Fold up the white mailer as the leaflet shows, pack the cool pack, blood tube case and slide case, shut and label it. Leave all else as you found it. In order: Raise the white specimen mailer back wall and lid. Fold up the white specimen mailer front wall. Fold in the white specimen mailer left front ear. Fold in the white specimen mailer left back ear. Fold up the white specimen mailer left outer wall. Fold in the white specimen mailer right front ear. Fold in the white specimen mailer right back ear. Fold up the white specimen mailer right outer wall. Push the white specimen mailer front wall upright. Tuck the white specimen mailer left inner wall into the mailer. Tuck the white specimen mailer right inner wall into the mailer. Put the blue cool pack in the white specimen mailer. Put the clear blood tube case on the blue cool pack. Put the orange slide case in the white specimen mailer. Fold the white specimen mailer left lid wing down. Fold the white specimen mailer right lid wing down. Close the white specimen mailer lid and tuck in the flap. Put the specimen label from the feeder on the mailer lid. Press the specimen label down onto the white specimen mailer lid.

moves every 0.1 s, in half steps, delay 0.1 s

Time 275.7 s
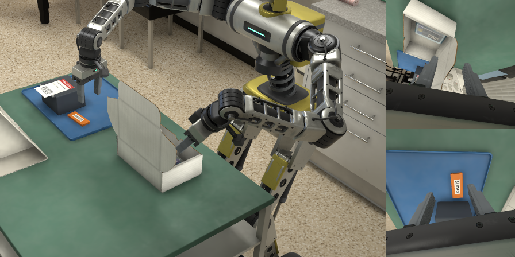C534 R423746657492599507437501423061e461675716 L505722562452581534445502417046e596704561

R456536519501516502500e499520483
R477520508
hold
hold
hold
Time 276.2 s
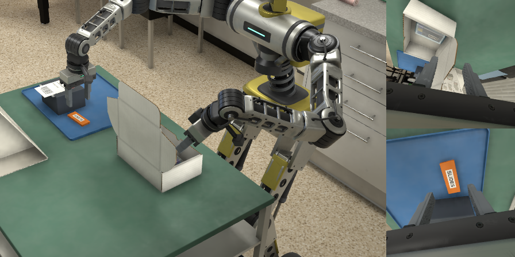C534 R416752660493599508429501429061e461680713 L505722562452581534445502417046e596704561

R498516501
R498536501
R498552501
R496558502498500501500
R496552502
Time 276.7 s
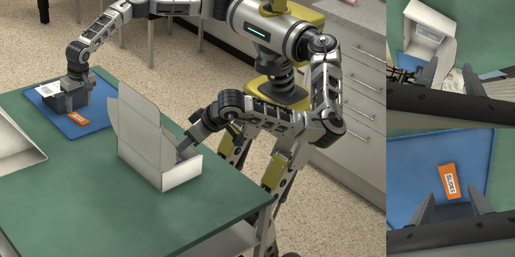C534 R415761661493599508429500429061e461683711 L505722562452581534445502417046e596704561

R498544501
R500532500
R500522500
R498512501
hold
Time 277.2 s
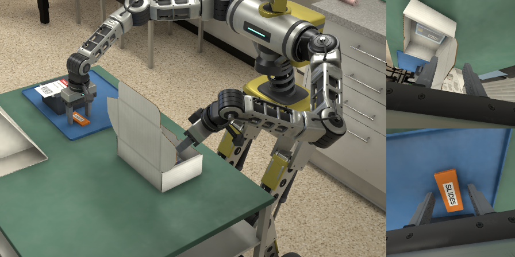C534 R415770661492599507429500429061e461689710 L505722562452581534445502417046e596704561

hold
R502500499500500500466
hold
hold
hold
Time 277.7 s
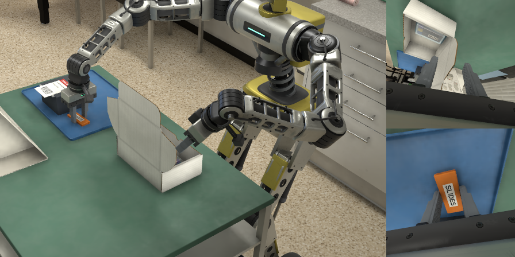C534 R415771661492599507429500429033e461690709 L505722562452581534445502417046e596704561

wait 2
R500496500500500500490
R500482500
R500464500
R498450501
R500448500e499468507 Le500498500
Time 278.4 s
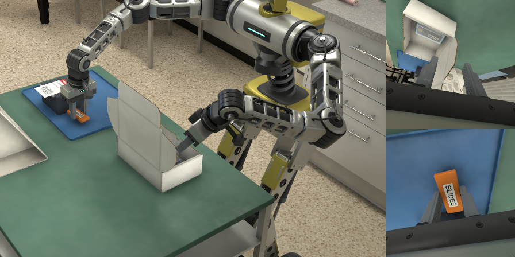C534 R415765661492599507429499429033e461688711 L505722562452581534445502417046e596704561

R500466500
R500488500
hold
hold
R513474494500496500500
R526448489500492500500
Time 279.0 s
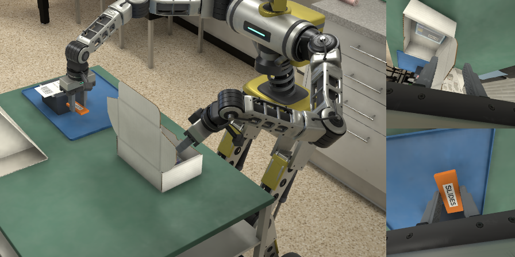C534 R414759661492599507429500429033e461683712 L505722562452581534445502417046e596704561

R543430484500482500500
R560426476500472500500
R573446468500456500500e504460514
R584474463502442499500e504476509
R591492463501436497500e502490504
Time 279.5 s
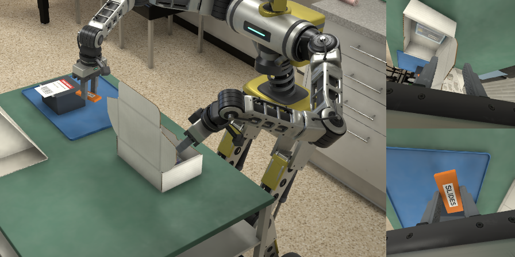C534 R428743655490599505447499415033e461674717 L505722562452581534445502417046e596704561

R589496464499436498500e501492497
R589498464499436498500e502490488
R589500464500436500500
R588500462500436500500
R587500460499436498500
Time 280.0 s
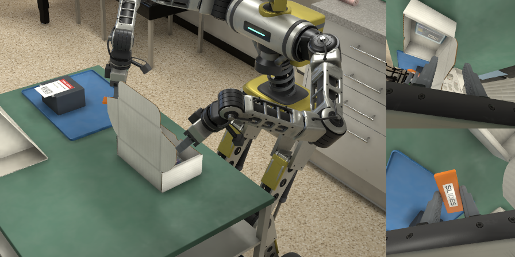C534 R452742645489599499505500400033e462671716 L505722562452581534445502417046e596704561

R584504448501438497500
R581510435502444499500e509500431
R564514420500458500500e515504415
R544520411498472501500e520510415
R527538421497482499500
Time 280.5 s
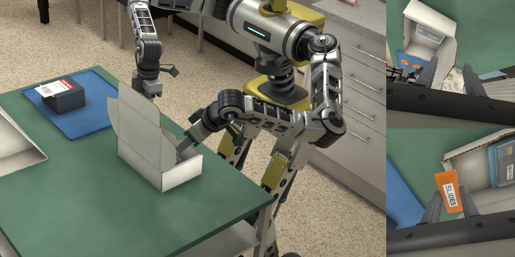C534 R474744629491599494556500417033e463671701 L505722562452581534445502417046e596704561

R515556439500490500500
R504572463500496500500
R495580485
R492578497498500501500
R493566499
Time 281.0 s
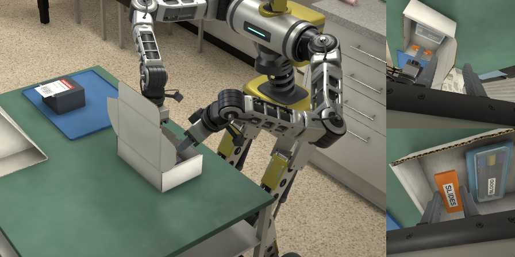C534 R477760615492600494563500423033e468682686 L505722562452581534445502417046e596704561

R497544499e504518494
R498526501
R500510500
R500504500500500500512
hold
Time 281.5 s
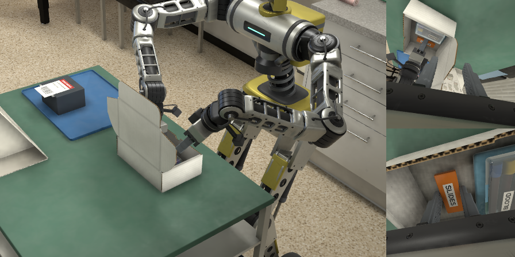C534 R477771615492599493563500423033e469687684 L505722562452581534445502417046e596704561

hold
hold
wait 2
R501474502 L498500494498508501500
R502446504 L495500489497516503500
R503420503 L495500489497518503500
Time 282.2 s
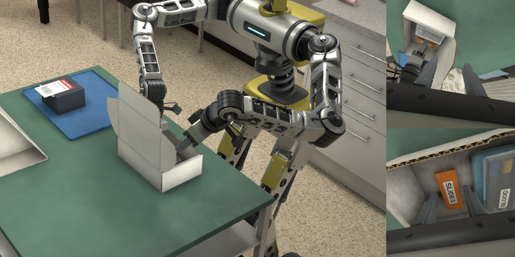C534 R477767615492599493563500423045e468686684 L504722561453581535441501419046e595704561

R504408509500498500500 L495500489498516501500
R498406536496486500500e482440558 L497500493498510501500
R491414565489470500500
R480424579483454501500 L500500500
R466436578479444502500
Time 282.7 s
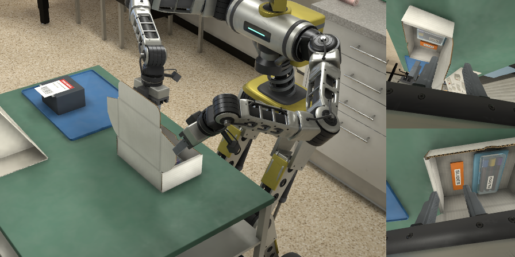C534 R476743625493599486575496434045e464673697 L504722559455581538434499425046e592703561

R452446560476438504500
R444452542476436504503
R440458528477436503500
R436462519477436503500e506516559
R438464512476436504500e505514537
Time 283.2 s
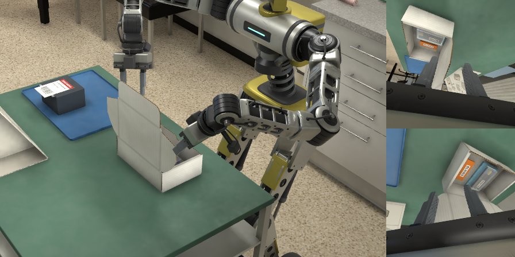C534 R462729638505593463599490488048e462674729 L504722559455581538434499425046e592703561

R438466503476436504500
R442476482476436504500
R447488462476438504500
R456498454478446505500
R466500458483458505500
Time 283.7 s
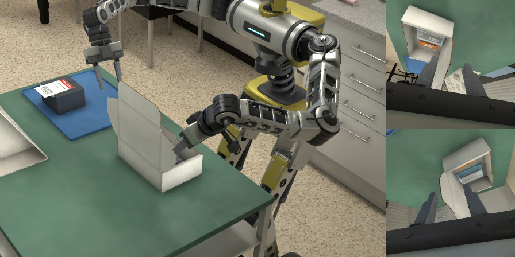C534 R446722634528583452589496546048e461680728 L504722559455581538434499425046e592703561

R481500476491478504500
hold
hold
R500500500500500500500
hold
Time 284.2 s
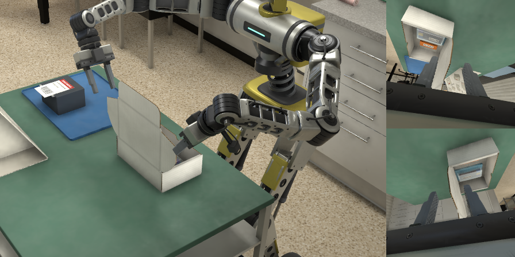C534 R443722630534581452581501558048e460682719 L504722559455581538434499425046e592703561

hold
R504508494 L495508504500502500500
R508518488500498500496 L491516508500504500497
R510526483500496500500 L486526513500506500500
R513528479501496502496e501504482 L483528516500506500500
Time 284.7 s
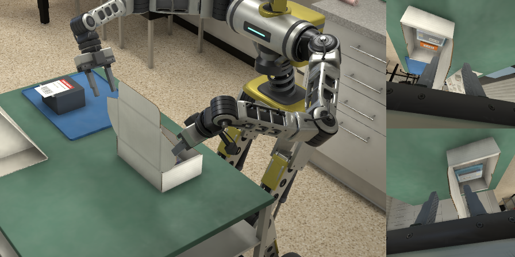C534 R444725628534581452580501559044e460683717 L502725560456581539432499426043e591704562

R514530477499494503500e500504480 L482530519498506501500
R514528477498494501460 L483528516498506501460
R510518487500498500460 L489518509500504500460
R503506497500500500487 L496506502500502500487
hold
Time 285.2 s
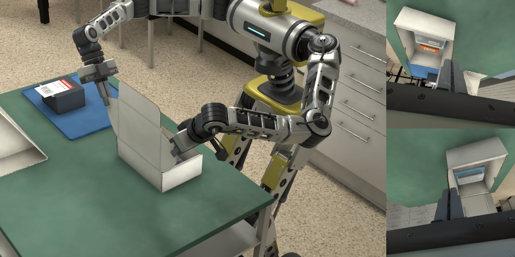C534 R447731623536581453578502562002e460685713 L499731564458581541429498430002e588706563

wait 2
R501502497500502500500 L499504503500498500500
R506502499500514500500 L501504508500488500500
R511502500500528500500 L504504514502474499500
R519502503500540500500 L506504519502462499500
R523502503500548500500 L506504524500454500500
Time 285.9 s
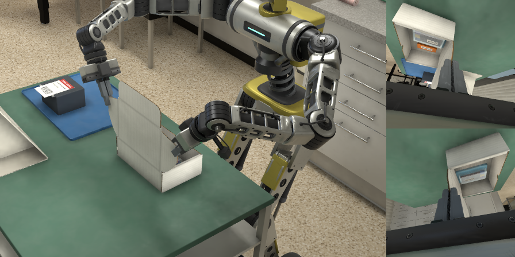C534 R448731624531581449584502554002e460685717 L499731564454581536436498423002e591707563

R528502503500552500500 L507504525500450500500
R528502503500552500500e504472535 L505504526503450501500
R527502501501552497500e504466520 L504504524503450501500
R526502500501552497500e503472507 L502504525502450499500
R527502497501552497500e502474495 L500504524502448499500
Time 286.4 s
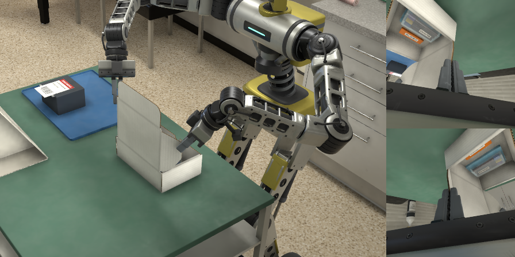C534 R453731625503580440600502508002e461679729 L502731570441580512478498402002e602710562

R525502493501550497500e500478485 L497504523502448499500
R525502493501550497500 L495504524502448499500
R527502493499552498500 L495504524501450502500
R527506493496552502500 L496508526498450505500
R529508492493550505500 L499510527497450508500
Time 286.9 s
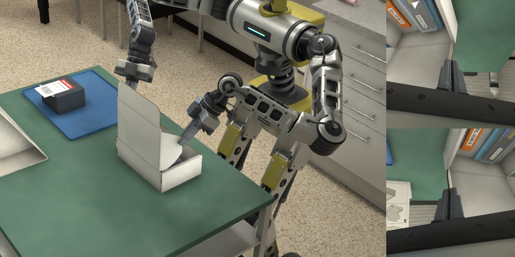C534 R460731624475580445591501460002e461674724 L502731576442580483526499403002e597712564

R530510494488550507500 L499512527494450511500
R531512495484548509500 L500514526493454514500e456524524
R528516499483538512500 L502516525493460518500e468526522
R525520502482528514500 L507520521489470520500
R523526508479518518500 L512526519484482524500
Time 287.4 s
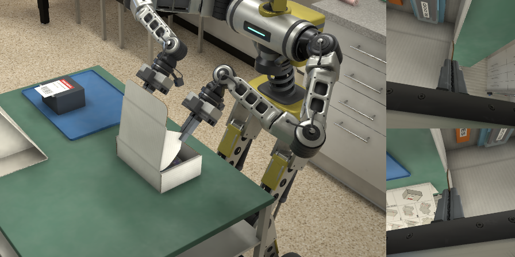C534 R467733623445570453565500424002e461678709 L502733583445570454564500423002e587719569

R523532512476508521500e503540472 L517532519482490525500
R520536515477502523500 L518536516480496524500
R518538516480498524500 L519538514480500524500
R515542515482496525500 L517540510477504523500
R513542514484494524500 L517540508476506519500e537512506
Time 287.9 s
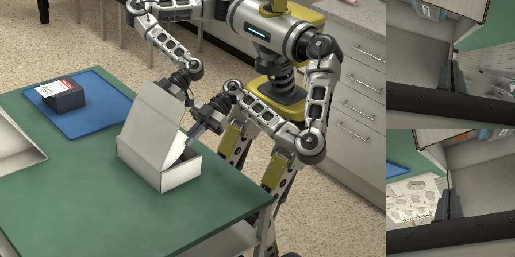C534 R472740626428543445560496420002e462689701 L505741588434543438570504429002e593728573

R508538514489492520500e509544496 L513534505478508514500
R505530511494490516516e506542513 L510528502483508507500
R503520507499494507500 L507518501492504501500
L503508501
L500504500501500497500
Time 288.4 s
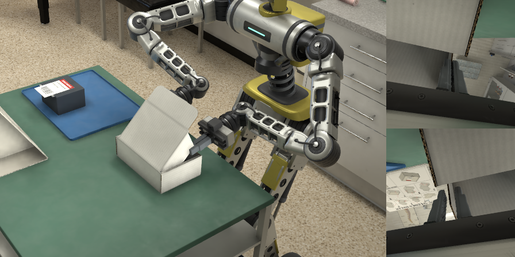C534 R474748629426523437565500424018e464700700 L509748589426522437565500424002e601731574

R503500503 L500504500
R518494521500500496500e500518524
R529486537500498489500e497530554
R504484540499496468503e487500595
R471484530499492448500e479450629
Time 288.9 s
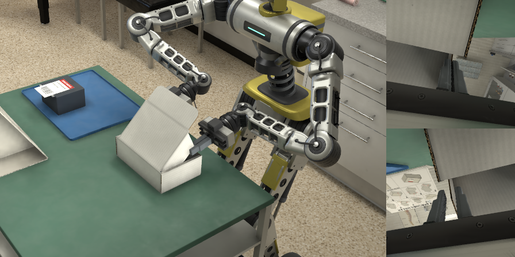C534 R478747633427526437565497424018e464704706 L509748589425522437565500424002e601730574

R458478525502484440500e491416646
R464470522508476444507
R479456511518462466500
R492444501522448490506
R500442496523442508500
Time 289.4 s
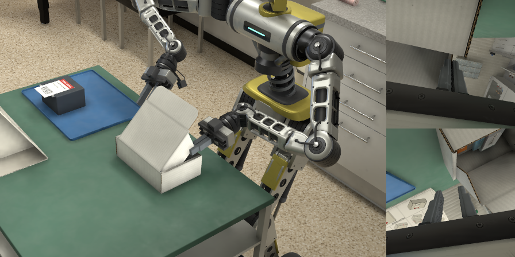C534 R470739640459558430572473436028e464685740 L509748589426522437565500424002e601731574

R507446495523440514506e516424521
R507450495522444515500e515422500
R503452497522448515506e514430492
R503454497522450515500e509452490
R507456491520450515500e499482483
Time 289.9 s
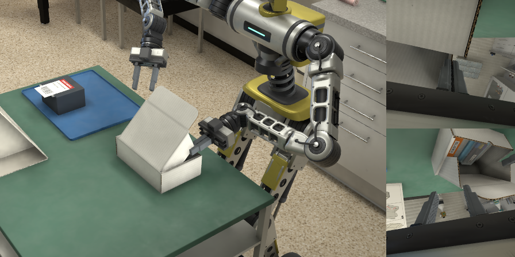C534 R471724639490570430597491477046e468666746 L509748589425522437565500424002e601731574

R513460484522446515506e489496470
R520466472524442516500
R532474453522442516505
R544490431520448515500
R550504415518454512505e496474371
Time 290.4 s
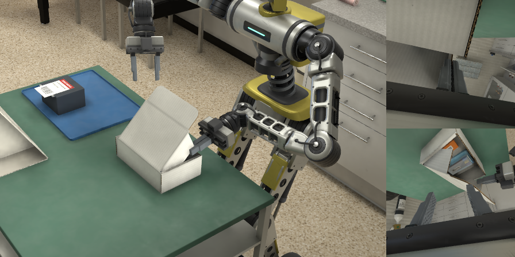C534 R475714632510583446596506527057e466660734 L509748589426522437565500424002e601731574

R552512408516458513500e507482364
R549516418514462512500e514494376
R547524443512470508500e515502409
R541534469510482502500
R533546496511492491500
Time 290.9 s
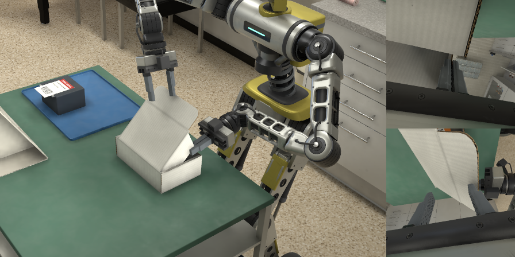C534 R489717611518592465578508562062e468657701 L509748589425522437565500424002e601730574

R523556512514498483511
R510562509517500479500
R501562502510502487497e496536480
R494554496491502510500
R489544494473502533487
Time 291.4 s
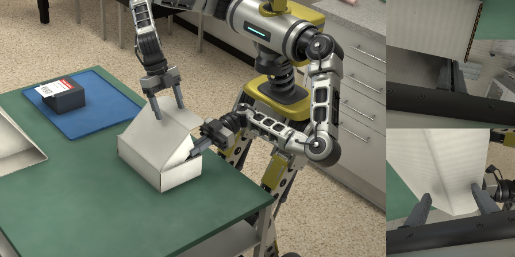C534 R494731611531592477575490565070e467665693 L509749589426523437564500424002e601730574

R486532493463502545500
R489526496465500541500
R495516498479500522500e512470502
hold
hold
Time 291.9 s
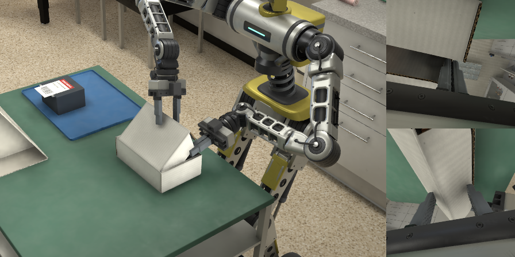C534 R492737609504589454573529562058e469658696 L509749589426523437565500424002e601731574

R498504501500500500500
L502498499498500501512
L505498496
L510498498
R499506503 L518496507
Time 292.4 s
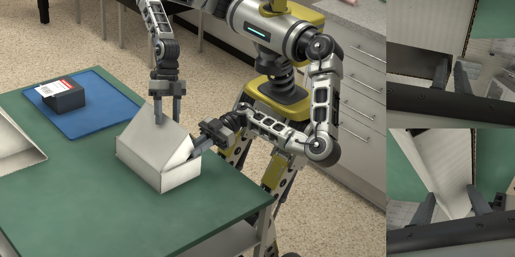C534 R492737609503589454572530562059e469657696 L509748589426523437565499424014e601731574

L528492520
L537490530
L538494523510500498500
L526498495535502489500e541484489
L514504472557506482500e561472485
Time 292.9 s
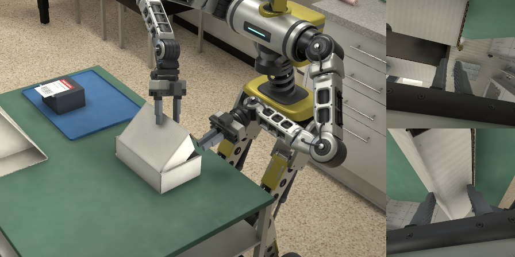C534 R492737609503588453572530562058e469657696 L518746594426528439565503424014e605732574

L502504464556506482492e552466480
L481506462531504491500e519474483
R496508502497502503492 L463512464517504495495e494480487
R496516502490502513500e494510502 L460518478528508488500e485478485
R499524503483500521493e490524502 L466518493538510486500e484476483
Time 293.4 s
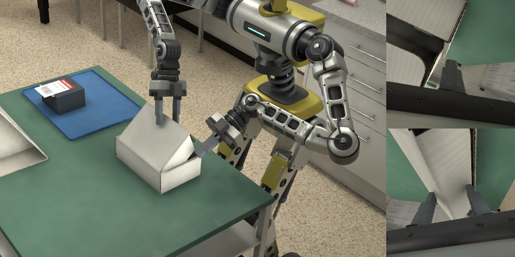C534 R492738609501588452572533561052e469657696 L513748584429556457563523426000e614725570

R500526504478500525500 L477522501536508487500
R502526504478500525492 L489526505524506490500
R503524503480500520500 L495524504511504495500
R506522504486500513494 L498518501504502498500
R506520504492500508500
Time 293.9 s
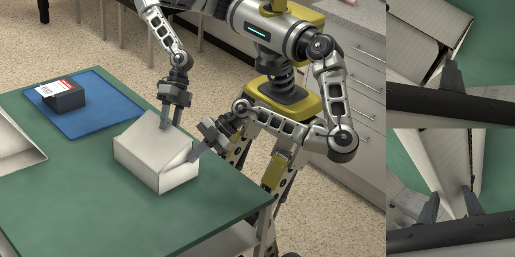C534 R493744610484576437562557554039e466666696 L509753585432569475561534428000e611721568

R503520503501502497493 L502516499
R504518505513502484500
R505514507525502476518e518456481
R511502510536508482500e532438462
R517500514538510488500e533450460
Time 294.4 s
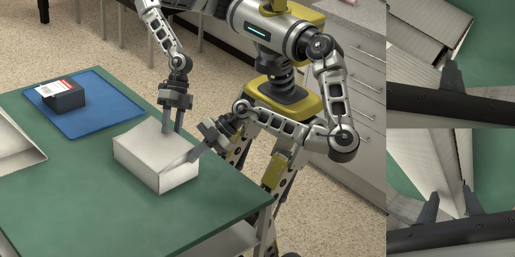C534 R494748612490584446568545558052e467665694 L509753585431569476560535428000e612721568

R517512514530506485494e518482475
R512524512521502482491e503508488
R511530510512500486500
R507532506508500492500
R503532503504500494500
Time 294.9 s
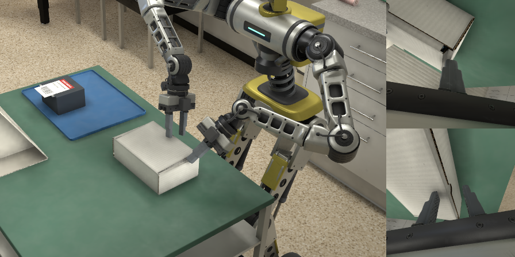C534 R498753615499594465574524563043e471661688 L509753585431568476560535428000e612721568

R500528500503500497500
L503516501
R500514500
R500514500503500497500
hold
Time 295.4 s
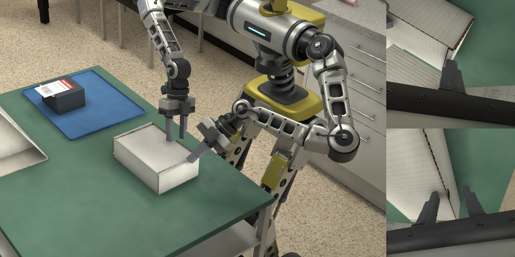C534 R498755615500594466574523563043e470664687 L509753585431568475560535428000e612721568

hold
R500496500 L503498501
R500476500 L503480501
R500450500 L500452500
R500436500e504462520 L501438502
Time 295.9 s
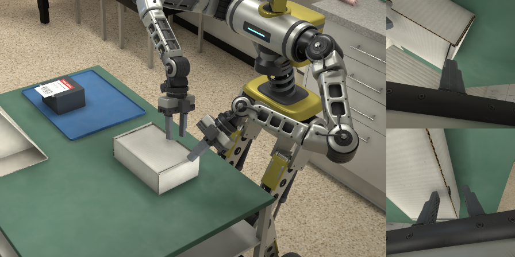C534 R498752615501594467574521563043e470663688 L509750585432570476561534428000e611721567

R500446500 L500446500
R499464498 L500464500
R500482500 L500482500
L500494500
hold
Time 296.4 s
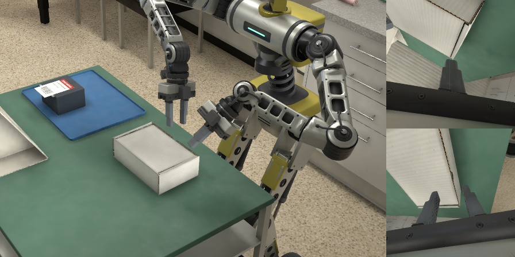C534 R498742615502594467574521563043e471657692 L509739585433570476561534428000e608717565

hold
B500500504
B500500516
B500500533
R501500497 L504502498 B500500548
B500500559
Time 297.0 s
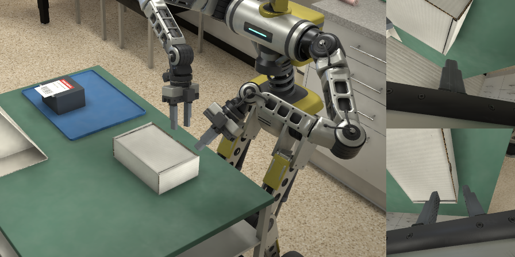C534 R503742610504594467570521568043e470657686 L516739580435570471566534433000e614717566

R502500499 L502500499 B500500566
B500500567
B500500563
B500500554
B500500541
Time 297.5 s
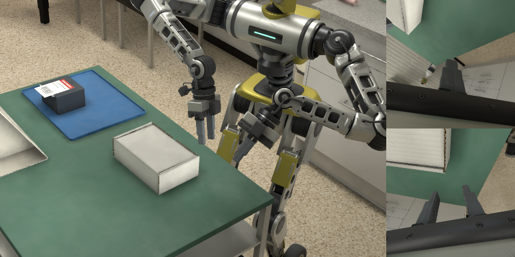C534 R523742593511595469552521583043e473657660 L543739568443570456580534450000e641716578

B500500525
R498500501 L497500499
L496500500
hold
hold
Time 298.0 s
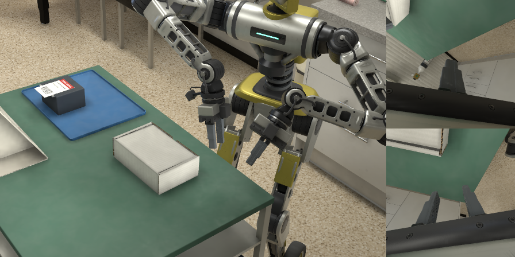C534 R529742590513594470546521586043e475657651 L549739566446570453583534455000e649717583

R500500500
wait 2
R469498514501512506500
R436496528502526514497
R406492541504536520500
R388490548504542524500e471482549 L496500502
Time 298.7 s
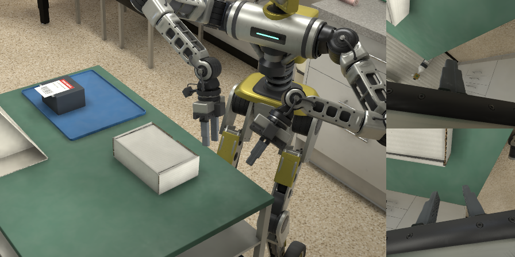C534 R522741593506595469553523582040e474655655 L549739566446570453583534455000e649717583

R379490552504546524500e458506555 L477500508504502500500
R378492555505548526500e454520555 L455500517509504500500
R378492555505548526500e458528553 L432498525512506502500
R379490557505546526496e464526553 L419498529514506503500
R379492559505546526500e467530549 L413498531514506503500
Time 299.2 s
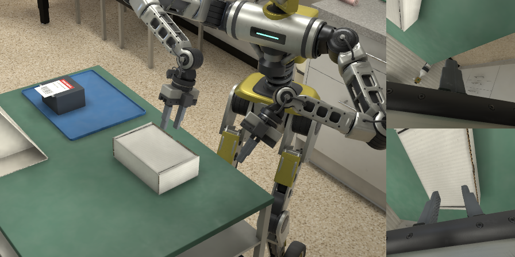C534 R490738607473594477576535554040e463656669 L541739569444572458581537455000e640719581

R381494558505548526500e468540547 L414498533514506503500
R383498557505548526500e474536542 L414498533516508502500
R383500557506548528497e477538538 L411498532517508504500
R386502558506546528500 L411498532515506504500
R388506559505546526500 L414502533514506503500
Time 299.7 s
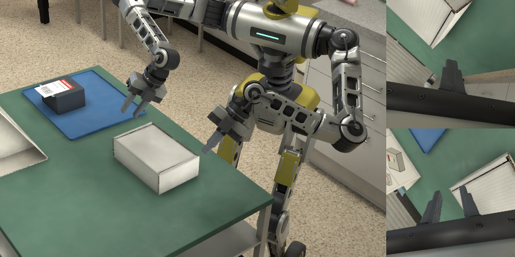C534 R458737623446584499582553520033e455665682 L517739578441576473578545456000e616721580

R390510558505546526500 L414502533514508503500
R392512558505546526497 L414502533517508504500
R396514558502546525500e493528509 L414502533517506504500
R398516557502544525500e493534505 L417500529515506504500
R398516557505544526500e497530493 L429500527512506503500
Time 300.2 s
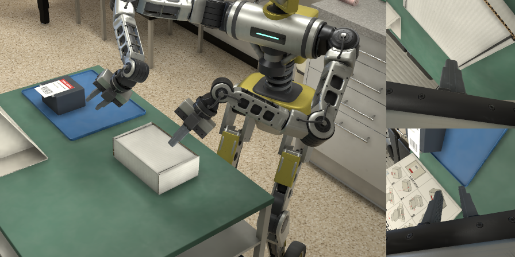C534 R429740639434569529569571489030e453672687 L493740587438577489574553459000e595721586

R400516556505544526497e500526480 L446502521510506502500
R402516555504544524500e500536480 L470500511
R404516555503544523500e502544475
R418516547502538521500
R438512533501526517500
